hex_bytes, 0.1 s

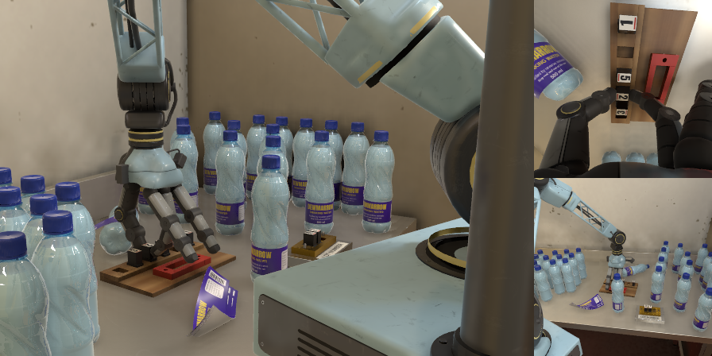R -206 349 1041, 0 100 0, 83 0 -55, 16, tips 0 -22 175, 30 122 160, 0 18 177, -30 123 158. Camera 395, 0 21 98, 100 -1 0

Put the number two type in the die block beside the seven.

7FE7FF7E9800800800FFA8007EE80A8007D981B80082181B8007F280C
